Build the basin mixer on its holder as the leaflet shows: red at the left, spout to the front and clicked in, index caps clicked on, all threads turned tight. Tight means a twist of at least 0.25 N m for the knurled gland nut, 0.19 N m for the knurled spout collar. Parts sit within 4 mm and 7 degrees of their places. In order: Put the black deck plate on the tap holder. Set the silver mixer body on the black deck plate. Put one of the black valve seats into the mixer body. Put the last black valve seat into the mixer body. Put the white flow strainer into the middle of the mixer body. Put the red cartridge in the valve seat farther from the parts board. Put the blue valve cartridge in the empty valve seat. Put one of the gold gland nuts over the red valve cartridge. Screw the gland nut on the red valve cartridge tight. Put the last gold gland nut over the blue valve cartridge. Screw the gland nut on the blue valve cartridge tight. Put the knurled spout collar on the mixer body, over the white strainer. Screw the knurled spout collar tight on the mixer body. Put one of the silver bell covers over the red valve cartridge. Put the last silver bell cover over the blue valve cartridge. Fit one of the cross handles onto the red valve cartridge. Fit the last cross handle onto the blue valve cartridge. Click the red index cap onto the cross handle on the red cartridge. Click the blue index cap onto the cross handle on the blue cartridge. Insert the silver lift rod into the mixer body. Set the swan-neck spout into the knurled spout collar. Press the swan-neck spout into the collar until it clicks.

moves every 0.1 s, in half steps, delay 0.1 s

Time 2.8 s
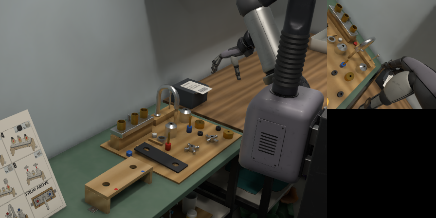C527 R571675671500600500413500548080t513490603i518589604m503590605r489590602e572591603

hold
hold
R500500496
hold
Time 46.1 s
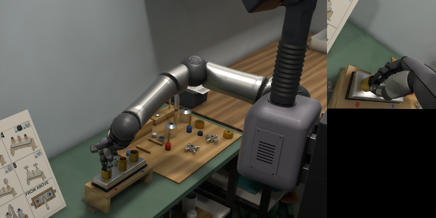C527 R477702554500600500459500591013t513526605i519553606m505551605r492536548e535639588

Rt501507499i500496499m500497500
Rt500502500i500499500m500499500
Rt500499500i500501500m500501500
Rt500498500i500503500m500503500
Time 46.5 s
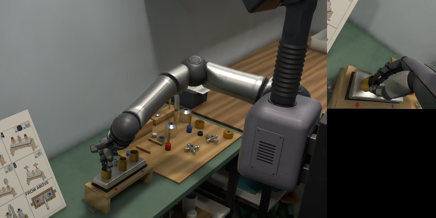C527 R478702554500600500459500591014t513526605i520553606m505551605r492536548e535639588

Rt500497499i500504500m500504500
Rt500496499i500505500m500505500
Rt500494500i500506500m500509501r500499503
Rt500495500m500511501r500499504
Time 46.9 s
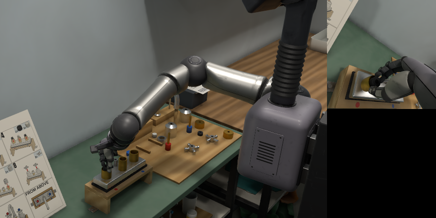C527 R478702554500600500459500591019t512523605i520557606m505553604r492536548e535639588

Rt500497500i500502500m500510501r500499505
Rm500508501r500499504
R501496498m500499500r500499503
R503478500500504500500r500499502
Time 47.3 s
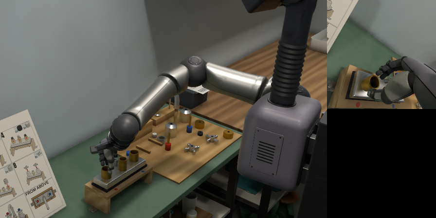C527 R478703554500600500459500591031t512518605i520561606m505564605r492535553e535640588

R506460505500508500500
R521448528500516500500r500500501
R540450555500522500500e527452543
R562468583500526500500e540454565
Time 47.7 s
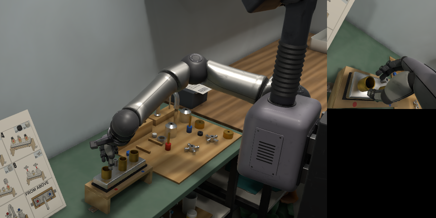C527 R478699554500600500462500592030t512518605i520561606m505561605r492534555e535637589

R575492601500528500500e550468581
R582510612501528498500e560488595
R584518616501528498500e564498593
R585520617501528498500e572500592
